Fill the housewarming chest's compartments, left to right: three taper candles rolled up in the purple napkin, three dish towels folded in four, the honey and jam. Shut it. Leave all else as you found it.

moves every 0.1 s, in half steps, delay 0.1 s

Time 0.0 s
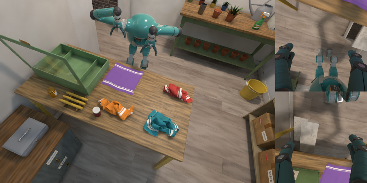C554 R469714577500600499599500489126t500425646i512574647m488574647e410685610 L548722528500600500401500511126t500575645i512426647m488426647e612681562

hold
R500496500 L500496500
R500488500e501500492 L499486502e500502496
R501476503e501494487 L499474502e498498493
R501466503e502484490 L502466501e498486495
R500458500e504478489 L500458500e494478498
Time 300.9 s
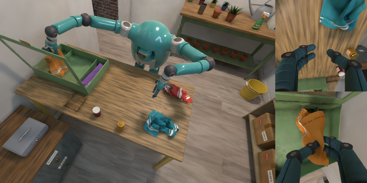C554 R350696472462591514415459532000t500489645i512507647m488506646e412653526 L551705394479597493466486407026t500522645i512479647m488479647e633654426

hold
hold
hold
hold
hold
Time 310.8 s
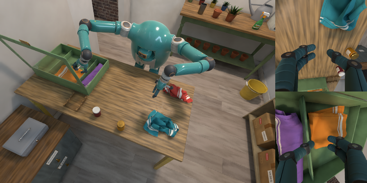C554 R401717454453587517417451526031t500475646i512523647m488523647e413657516 L551705394479597493466486407026t500522645i512479647m488479647e633654426

R552442492499486480500e507472503
R552442492499486480500
R552446492502486479500
R552444492501486481500
R548448493500486483500
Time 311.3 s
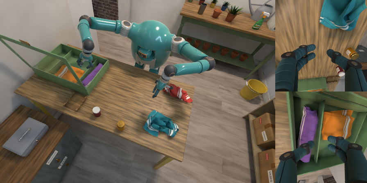C554 R416702452468594511407467515031t500475646i512523647m488523647e414651516 L551705394479597493466486407026t500522645i512479647m488479647e633653426

R531466497501492487500
hold
R500500500
hold
hold
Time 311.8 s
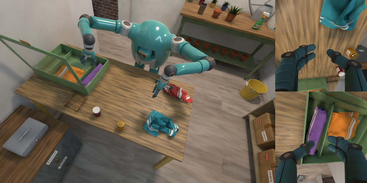C554 R423695451476597510404475509031t500475646i512523647m488523647e415649515 L551705394479597493466486407026t500522645i512479647m488479647e633653426

hold
B500502497
B500508488
B501517477
B502524467
B502528462
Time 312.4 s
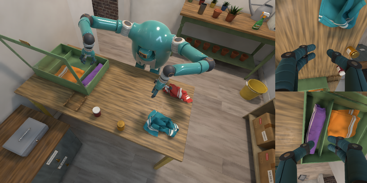C554 R422695454476597510404475513031t500475646i512523647m488523647e418649518 L548705393479597493463486408026t500522645i512479647m488479647e632653422

B502529460
B502526464
B501520471
B501512483
hold
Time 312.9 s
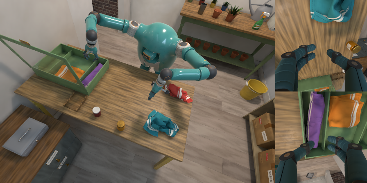C554 R426695465478597513407475525031t500475646i512523647m488523647e429649530 L543705388478597496451486414026t500522645i512479647m488479647e629653406

hold
hold
hold
hold
hold
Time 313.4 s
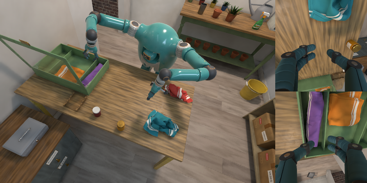C554 R426695466478597514407475526031t500475646i512523647m488523647e430649531 L542705388478597497450486414026t500522645i512479647m488479647e628653405

hold
R519500495495488492500t500498500i500502500m500502500 L507502488501494496500t500502500i500498500m500498500
R539498487489478483500i500503500m500503500 L515506472503488493500
R545498483489472479500t500498500 L517508466503486493500
R545500483489472479500 L517508466503484493500
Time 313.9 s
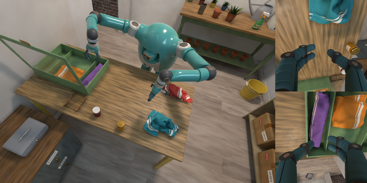C554 R430695465483598508404481519033t500474646i512525647m488525647e430649532 L543705385481598497454488412029t500524645i512478647m488478647e628653404

R545500483489472479500 L517506466504484491500
R545500483489472479500 L517506466504486491500
R545500483489474479500 L517508468501486492500
R545500483489474479500 L517508468501486492500
R545500483489472479500 L517506468504484491500
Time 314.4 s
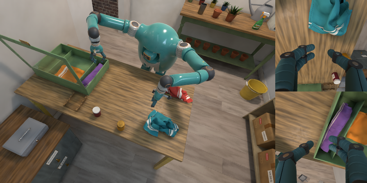C554 R443695460501600496400501494036t500473646i512526647m488526647e429651533 L548707376488599497466493406030t500524645i512477647m488477647e625654404

R545500483489472479500 L517506466504484491500
R545502483489474479500e499504502 L515508465501486492500
R545502483487474478500 L515510465501486492500
R545502483487474478500 L515512467503484493500
R543506482486474480500 L513514466503486493500
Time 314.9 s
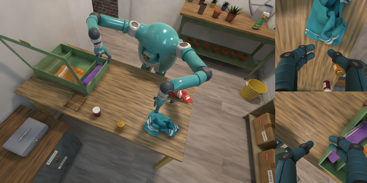C554 R455695455523597489407518469036t500473646i512526647m488526647e429653533 L553709367497600499479498402030t500524645i512477647m488477647e621655403

R543506482479478481500 L511514466501488496500
R544510485474482484500 L509518465501488498500
R546510486472484485500 L509520465500488500500
R546512486472484485500 L507522466498488499500
R547514484470484484500 L505522465498488499500
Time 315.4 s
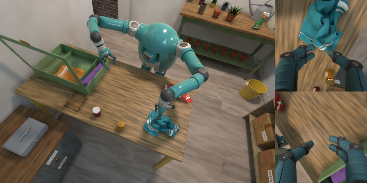C554 R468697450541588477419523446036t500473646i512526647m488526647e428657534 L556714358500600501491501400030t500524645i512477647m488477647e616658401

R545514483470484484500 L505522465500488500500
R545514483472484485500 L507522464500488500500
R547514484472486485500e497520507 L507524464500488500500
R547516484470486484500e497522507 L507524464498488499500
R545516483470484484500 L505522465498488499500
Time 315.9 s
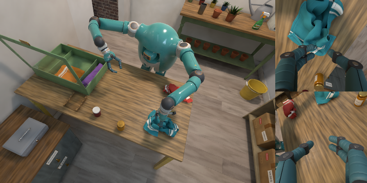C554 R481701445557573463431517429036t500473646i512526647m488526647e427663537 L557720348500600501502501400030t500524645i512477647m488477647e611661400

R545516483472484485500 L505522465500490500500
R545514483472484485500 L505522464499490502500
R545516483472484485500 L505524464500488500500
R542514484473486486500 L504520467498488499500
R526508488482492491500 L501512481
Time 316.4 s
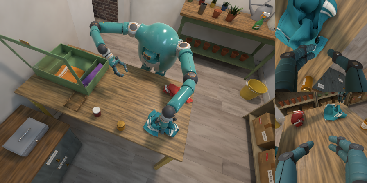C554 R494704440572553455445505417036t500473646i512526647m488526647e426674535 L559726339500600501513501401030t500524645i512477647m488477647e601666400

hold
R502500501 L500500500500500500500
hold
hold
L497512501500484500500t500497500i500503500m500503500
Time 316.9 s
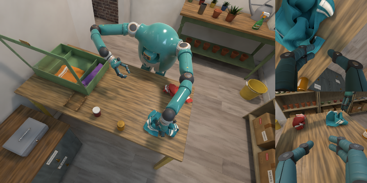C554 R498705439575547454448500415036t500473646i512526647m488526647e426679534 L559728336500600500515500401030t500524645i512477647m488477647e597668400

L496522500500468500500t500495499i500504499m500505499
L493528502500462500500t500497500i500503500m500503500
L493528502500462500500t500494499i500505499m500505499
L492528503500464500500t500501500i500500501m500499500
L492528503500464500500i500499500m500499500
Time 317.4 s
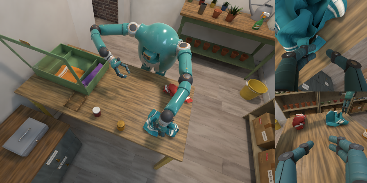C554 R497705439575547454448500415036t500473646i512526647m488526647e426679534 L558733336500600500540500408022t500520645i512481646m488481646e596671400

L490526503500462500500
L491526501500462500500i500499500
L493528502500462500500
L493526502500466500500
L496516500500478500500
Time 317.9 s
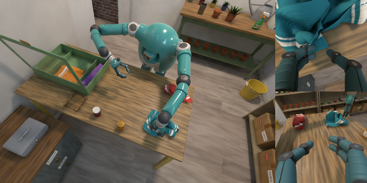C554 R497705439575547454448500415036t500473646i512526647m488526647e426679534 L556740337500600500569500428024t500522645i512480646m488480646e594674401

hold
hold
hold
hold
L501508503
L501514503
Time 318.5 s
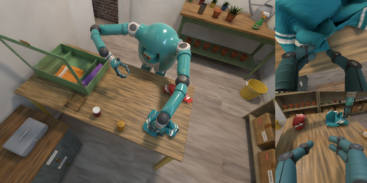C554 R497705439575547454448500415036t500473646i512526647m488526647e426679534 L555742337500600500576500435024t500522645i512480647m488480646e593676401

L501518503
L501518503
L500518504
L501516503
L499516502
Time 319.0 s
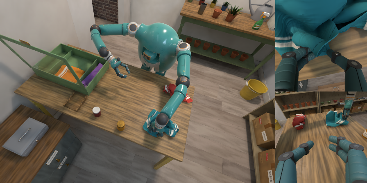C554 R497705439575547454448500415036t500473646i512526647m488526647e426679534 L555747338500600500576500435024t500522645i512480647m488480646e594678401

L499516502
L499512502
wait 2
Lt500499500i500502500m500501500
Lt500494499i500505499m500504499
L499504502t500488496i500510497m500509497
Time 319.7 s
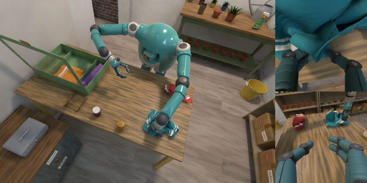C554 R497705439575547454448500415036t500473646i512526647m488526647e426679534 L555749339500600500576500435023t500521645i512481646m488481646e594679401

L499504504t500481492i500515494m500515495
L497502503t500483493i500514495m500514495
Li500510497m500511497
L497498503t500493498i500507499m500508498
L497500503t500493498m500509498
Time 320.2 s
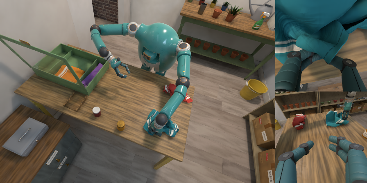C554 R497705439575547454448500415036t500473646i512526647m488526647e426679534 L555750339500600500576500435000t500505639i512496642m488493643e595679401

L497500503t500492497i500506498m500509497
L495500502t500491496m500510496
L497500501t500490496i500506498m500511496
hold
Lm500512495
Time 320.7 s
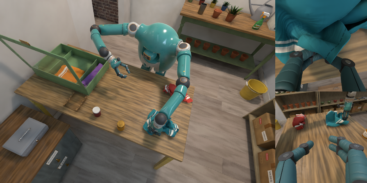C554 R497705439575547454448500415036t500473646i512526647m488526647e426679534 L554750340500600500576500435000t500504641i512499642m488493645e595679401

Lt500489495i500506498m500513495
hold
Li500507497
Lt500488494m500514494
Li500508497
L500500500
L500490500497500503500i500508496
L501480498494500504500t500487493m500515494
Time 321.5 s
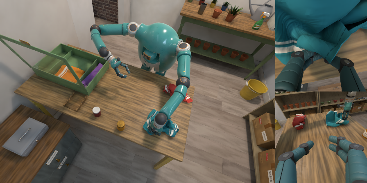C554 R497705439575547454448500415036t500473646i512526647m488526647e426679534 L554749340500600500576500435000t500503642i512500643m488493645e595679401

L503472499494500504500
L500472500494500504500i500508496m500515493
L501472498493500506500
L501472498495500507500
L503470499496500505500
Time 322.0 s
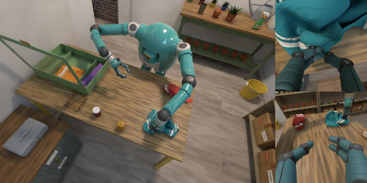C554 R497705439575547454448500415036t500473646i512526647m488526647e426679534 L554742339495600494576500435000t500503642i512500643m488494646e604674400

L502470501496500505500
L502472501494500504500
L500476500494500504500
L501484498
hold
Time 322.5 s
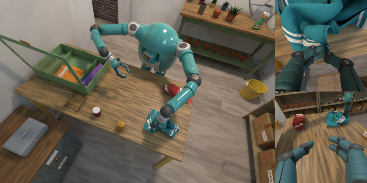C554 R498705439575547454448500415036t500473646i512526647m488526647e426679534 L554735339491599489576500435000t500503642i512500643m488494646e610670400

hold
hold
L505470510493506506500e537476504
L509438523486510514500e574456509
L512422530485510518500
L512426530485510516500
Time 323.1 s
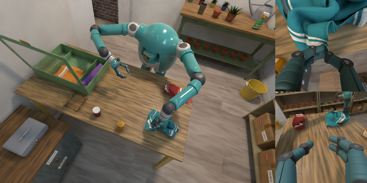C554 R497705439575547454448500415036t500473646i512526647m488526647e426679534 L555728341486598485573500432000t500503642i512500643m488494646e618664401

L511426528485512516500
L509426527485512516500
L508428529485510516500
L508430531488510515500
L505432536491512514500
